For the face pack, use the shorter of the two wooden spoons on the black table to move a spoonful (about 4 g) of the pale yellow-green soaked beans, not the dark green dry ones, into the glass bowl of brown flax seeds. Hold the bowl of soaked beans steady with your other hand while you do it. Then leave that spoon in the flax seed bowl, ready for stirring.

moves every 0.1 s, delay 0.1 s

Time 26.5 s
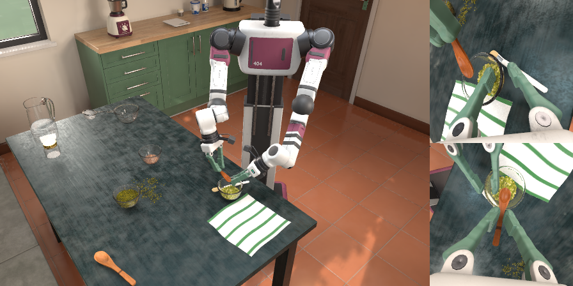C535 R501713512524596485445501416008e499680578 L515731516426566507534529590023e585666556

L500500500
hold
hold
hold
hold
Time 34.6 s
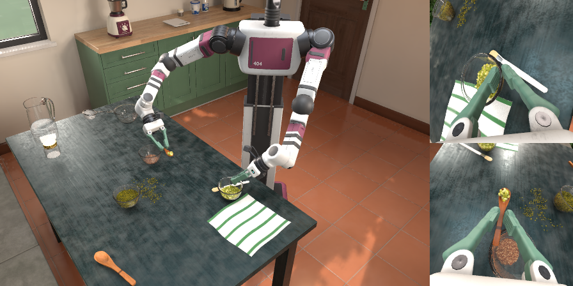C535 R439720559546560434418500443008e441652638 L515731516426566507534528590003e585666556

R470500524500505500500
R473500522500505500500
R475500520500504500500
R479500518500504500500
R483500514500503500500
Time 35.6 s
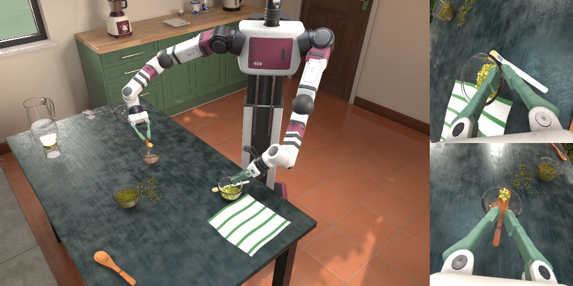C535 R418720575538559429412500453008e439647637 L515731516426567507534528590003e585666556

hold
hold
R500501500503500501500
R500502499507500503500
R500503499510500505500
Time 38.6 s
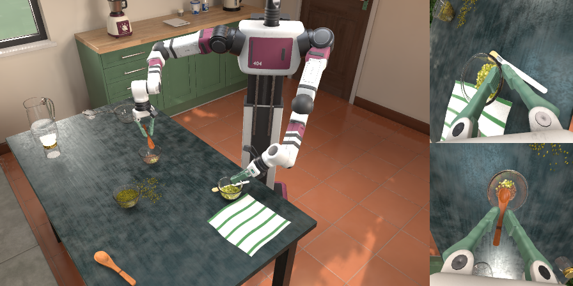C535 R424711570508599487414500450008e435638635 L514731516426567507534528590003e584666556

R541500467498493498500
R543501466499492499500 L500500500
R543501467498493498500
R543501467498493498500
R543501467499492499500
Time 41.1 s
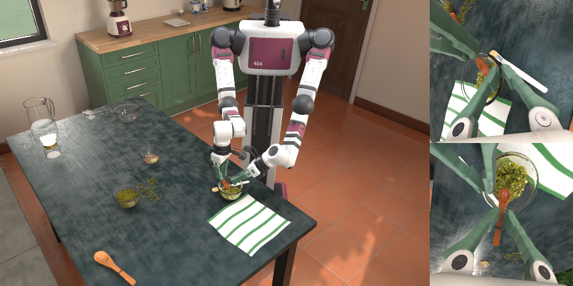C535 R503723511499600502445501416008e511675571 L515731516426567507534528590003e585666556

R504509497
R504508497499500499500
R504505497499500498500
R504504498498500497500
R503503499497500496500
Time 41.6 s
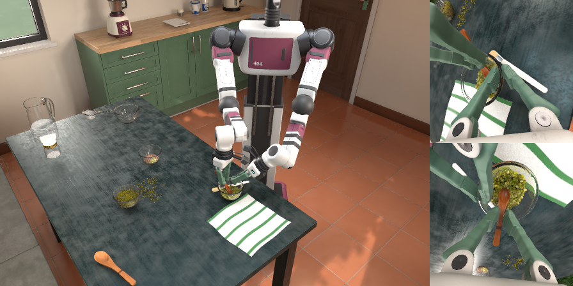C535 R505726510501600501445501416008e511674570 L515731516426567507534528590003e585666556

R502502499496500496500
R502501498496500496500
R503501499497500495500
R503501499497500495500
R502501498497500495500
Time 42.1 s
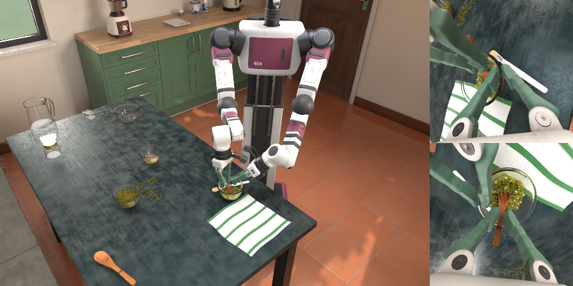C535 R507728509510599494445501416008e509677573 L515731516426567507534528590003e585666556

R502500498496500495500
R502499499496500495500
R502499500496500494500
R501499499495500493500
R501499500495500493500
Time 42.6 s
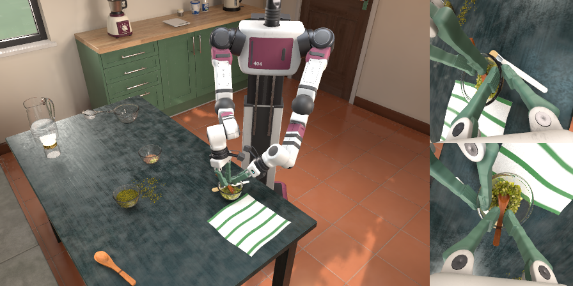C535 R508727508520597488445501416008e507678575 L515731516426567507534528590003e585666556

R501498500495500492500
R501498500494500492500
R500498500494500492500
R500497500494500491500
R500497500494500491500
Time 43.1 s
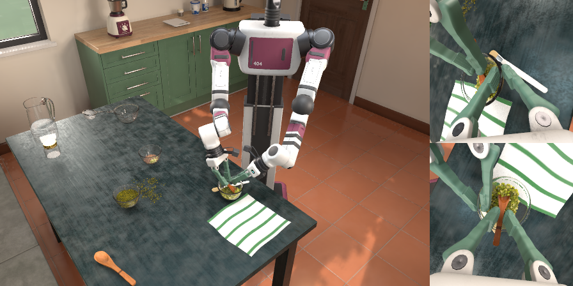C535 R508726508536591477445500416008e500682581 L515731516426566507534528590003e585666556

R499497501494500491500
R499496502493500491500
R498496502493500490500
R497496502492500489500
R495495503492500488500
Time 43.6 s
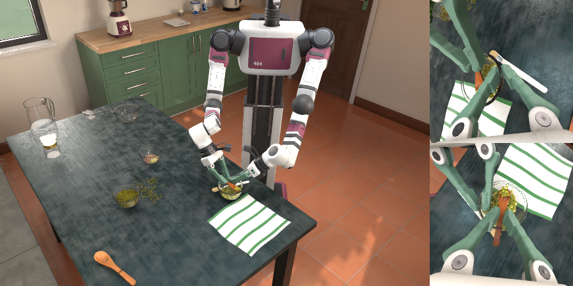C535 R507724508551579466445500416008e492685588 L515731516426566507534528590003e585666556

R494495505492500488500
R493493506492500489500
R493492506493500490500
R494492504494500492500
R496493503496500494500
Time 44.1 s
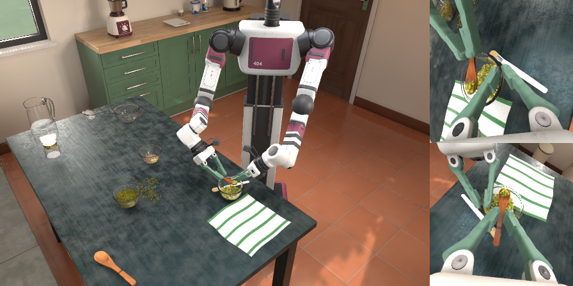C535 R504721511564564458445500416008e483685594 L515731516426567507534528590003e585666556

R498495502
hold
hold
hold
hold
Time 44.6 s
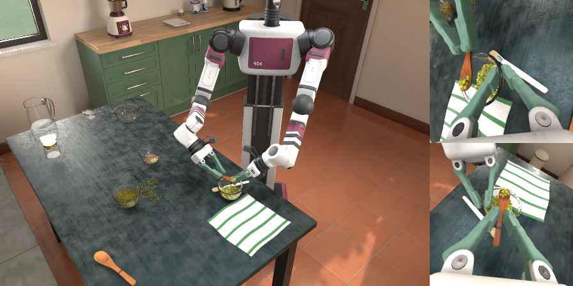C535 R503720511567560456445500416008e480685596 L515731516426567507534528590003e585666556

hold
hold
R496500503500501500500
R492500507
R487500511500502500500
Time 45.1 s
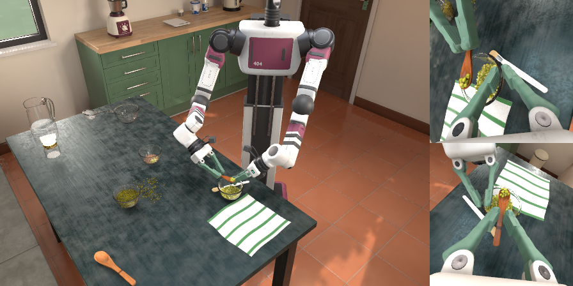C535 R501720513567560456445500417008e478685598 L515731516426566507534528590003e585666556

R483499513499503500500
R479499517499504500500
R476500520500504500500
R473500522500505500500
R471500523500505500500
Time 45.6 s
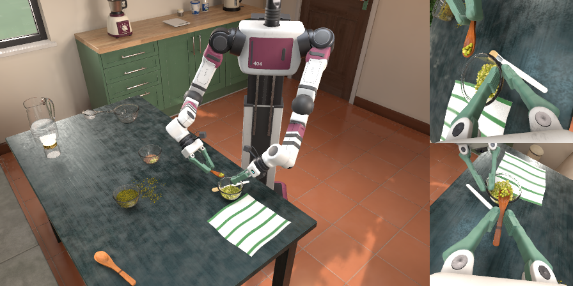C535 R489720522563560451438500421008e468683610 L515731516426566507534528590003e585666556

R470500524500505499500
R470500524500505499500
R470500524500505500500
R470500524500505500500
R470500524499505500500
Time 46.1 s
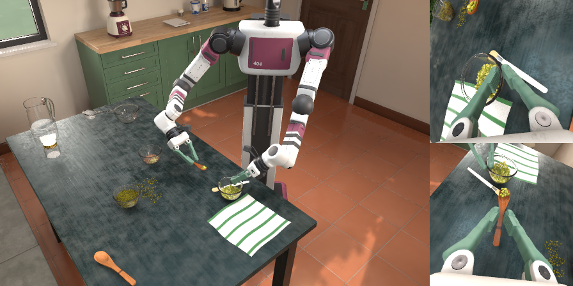C535 R472720534558560445431500428008e455673624 L515731516426566507534528590003e585666556

R470500524499506500500
R470500524500506500500
R470500524500505500500
R470500524500505500500
R470500524500505500500
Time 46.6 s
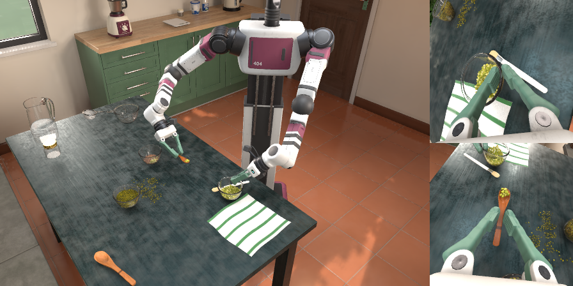C535 R456720546552560439424500435008e447663633 L515731516426566507534528590003e585666556

R470500524500505500500
R470500524500505500500
R470500524500505500500
R470500524500505500500
R470500524500505500500
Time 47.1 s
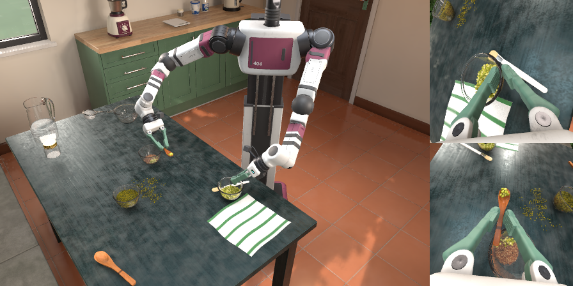C535 R439720559546560435418500442008e441651638 L515731516426567507534528590003e585666556

R470500524500505500500
R472500523500505500500
R474500521500505500500
R479500518500504500500
R483500514500503500500
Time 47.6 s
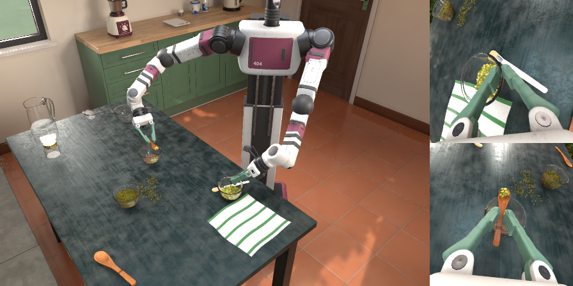C535 R423720570539560430413500451008e439647638 L514731516426567507534528590003e585666556

R486500511500502500500
R490500508500502500500
R495500504
hold
hold
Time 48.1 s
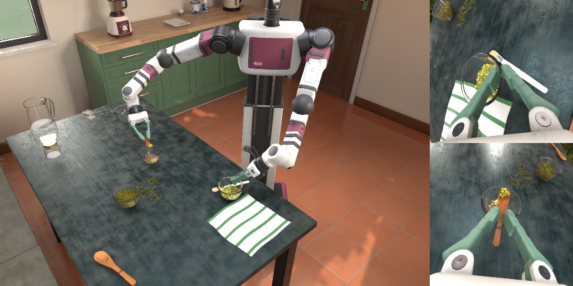C535 R417720575537560429411500454008e439647637 L514731516426567507534528590003e585666556

hold
R501502500503500501500
R501503500506500502500
R501504499510500504500
R501504499513500506500
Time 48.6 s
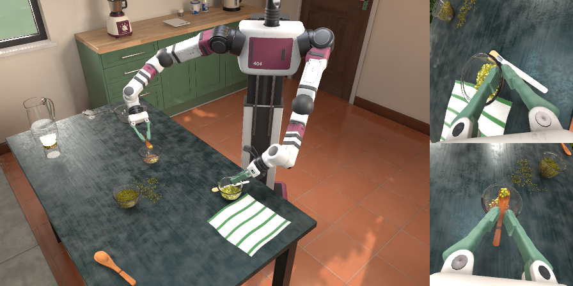C535 R418721574536565433411501453008e438646637 L514731516426567507534528590003e585666556

R501503498514500507500
R501503497515500507500
R502502497515500508500
R502500497515500508500
R502500497516500508500
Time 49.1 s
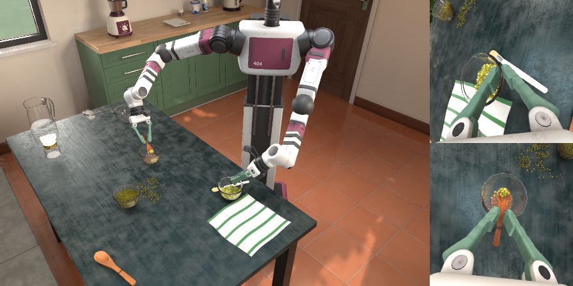C535 R419723573524587456412501453008e437642639 L514731516426567507534528590003e585666556

R501500497516500508500
R501500497516501508500
R501499497516501508500
R501499497515500508500
R501498497515500507500
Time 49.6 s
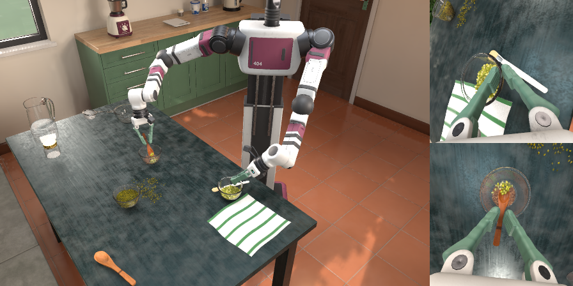C535 R419722571509598484412501453008e439649634 L514731516426567507534528590003e585666556

R502498497515500507500
R502498497514500507500
R501498497511500505500
R501499498507500503500
R501499500504500502500
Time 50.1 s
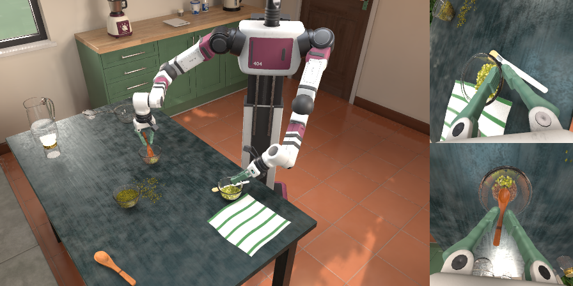C535 R420721569499600504411501454008e443659626 L515731516426567507534528590003e585666556

hold
hold
hold
R501502500498500499500
R501504500495500498500
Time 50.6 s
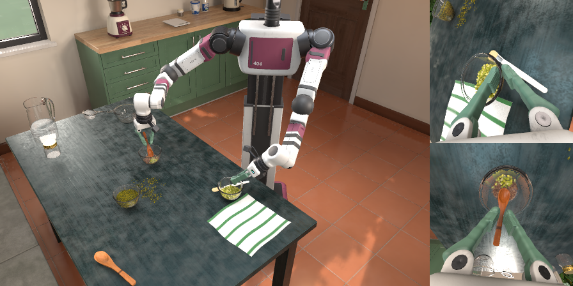C535 R420722569498600506411501454008e444660624 L515731516426567507534528590003e585666556

R500506501493500497500
R500508501491500496500
R500509500490500496500
R501508498491500496500
R501506498493500497500
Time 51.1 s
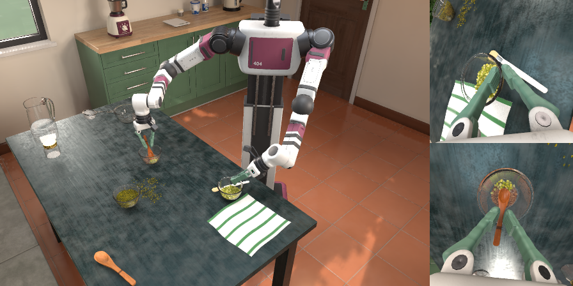C535 R420726569506599490411501454008e442657630 L514731516426567507534528590003e585666556

R501504498495500498500
R501502499
hold
hold
hold
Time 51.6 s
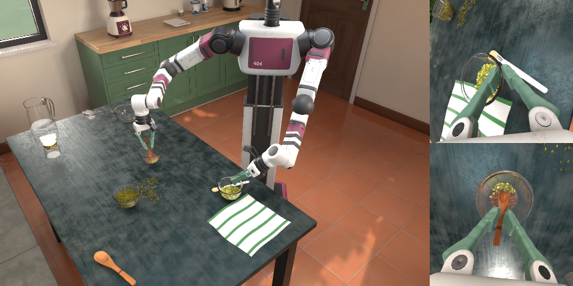C535 R420727569507599486411500454008e443657631 L515731516426567507534528590003e585666556

R500500500500500500509 L500499500500500500519
hold
hold
hold
hold
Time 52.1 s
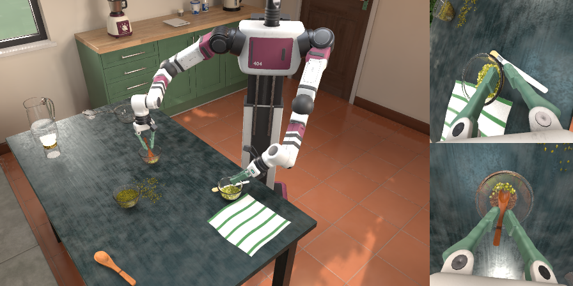C535 R420727569508599486411500454009e443657631 L514731516426567507534528590016e585666556

hold
R501498500 L501499500
R501492500 L501493500
R500485501 L503485500
R500476501 L507476499
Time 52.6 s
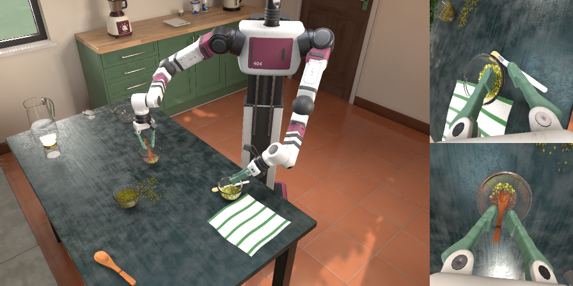C535 R420724569507599486411500454017e441654632 L515728515426567507534528590025e586670559

R502471500499499499500 L512470498500499501500
R507469496498497498500 L520466498500497501500
R514471492497495497500 L528465497500496500500
R525476485495491496500 L535466495500495500500
R534480479493488495503 L538466494501494500500
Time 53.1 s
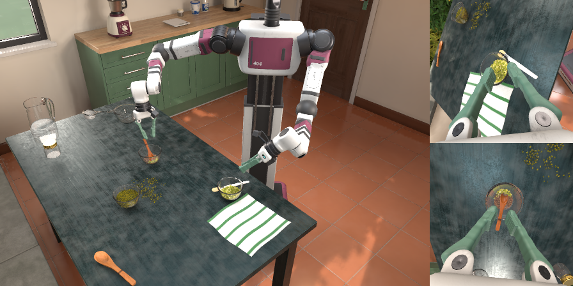C535 R425710566511598483414501449017e435639633 L525711514426567502529529591025e592677566

R539482475492486495500 L540466494501494501500
R542484473491485494505 L540466494500494501500
R543485473491485493500 L540466493500494500500
R543485473491485493506 L539466493501494500500
R543485473491485494500 L537468494501494501500
